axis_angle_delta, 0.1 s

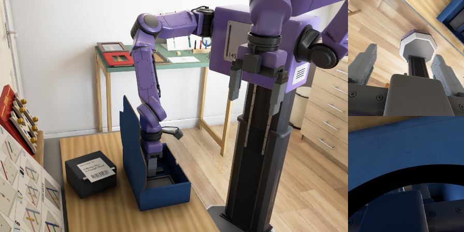R 534 -64 31, 0 0 -100, -46 -89 0, 21. L 527 257 382, 0 0 -100, 0 -100 0, 94. Camera 1179 592 677, -68 -59 -44, -68 73 5

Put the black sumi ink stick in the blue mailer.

right position: 0.0 -0.1 0.0; gripper: 3.7
left position: 0.0 0.0 0.0
